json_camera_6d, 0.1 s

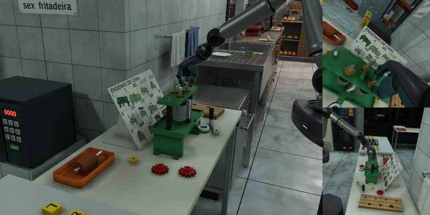R 114 -106 1361, -1 94 34, -91 -15 38, 18, tips 15 30 125, 24 64 126, 6 63 125, -10 40 66, -21 39 59. Base. Camera 1380, 1 -94 -34
{"arm": {"position": [0.114, -0.106, 1.361], "rotation": [-0.404, 0.308, -0.862, -0.915, -0.147, 0.376], "gripper": 0.018, "thumb": [0.015, 0.030, 0.125], "index": [0.024, 0.064, 0.126], "middle": [0.006, 0.063, 0.125], "ring": [-0.010, 0.040, 0.066], "little": [-0.021, 0.039, 0.059]}, "base": [0.000, 0.000, 0.000]}

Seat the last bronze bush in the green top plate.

{"arm": {"position": [0.114, -0.092, 1.366], "rotation": [-0.404, 0.308, -0.861, -0.915, -0.148, 0.376], "gripper": 0.019, "thumb": [0.015, 0.030, 0.125], "index": [0.023, 0.064, 0.126], "middle": [0.006, 0.063, 0.125], "ring": [-0.010, 0.040, 0.066], "little": [-0.021, 0.039, 0.059]}, "base": [0.000, 0.000, 0.000]}
